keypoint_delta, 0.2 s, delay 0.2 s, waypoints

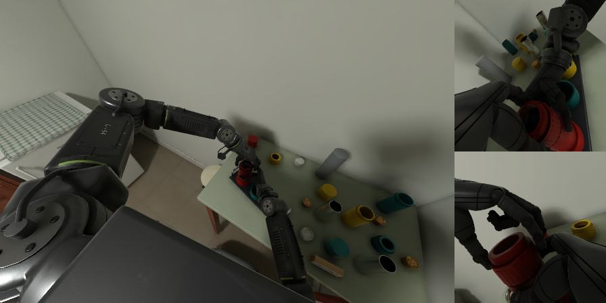R 80 589 351, -77 35 53, 57 0 82, 51, tips 13 7 104, 19 70 105, 5 71 105, -9 36 47, -18 35 42. L 80 547 353, -1 100 0, -98 -1 20, 65, tips 12 -1 105, 19 -78 105, 5 -78 105, -8 -34 52, -18 -33 47. Base. Head 23 52. Camera 679, 0 78 62, 100 0 0

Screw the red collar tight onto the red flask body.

R500500500507500511490500488t502532493i500484498m499485496r500500500l500500500 L500500499501500445499500551t500501500i500499500m500499500r500499502l501501501 B500499500
